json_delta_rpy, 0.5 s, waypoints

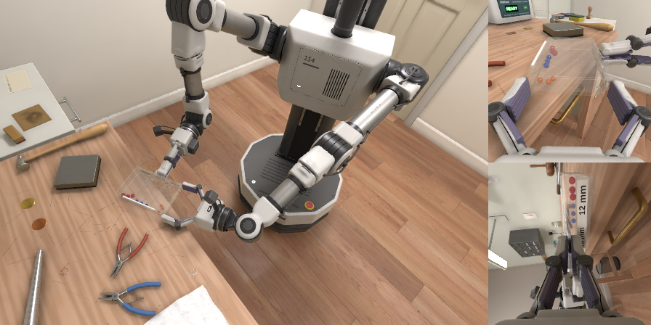R 647 -299 31, 99 5 -14, -14 -1 -99, 3. L 706 -233 13, 6 -100 -7, -100 -6 0, 96. Camera 1018 47 694, -60 -19 -78, -41 91 10

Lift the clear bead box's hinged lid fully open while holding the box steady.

{"right": {"position": {"x": 0.3, "y": 4.4, "z": -3.2}, "rotation": {"roll": 0.0, "pitch": 1.1, "yaw": -0.2}, "grip": 0.00}, "left": {"position": {"x": 0.2, "y": -2.7, "z": 0.0}, "rotation": {"roll": -0.2, "pitch": 0.1, "yaw": 0.3}}}
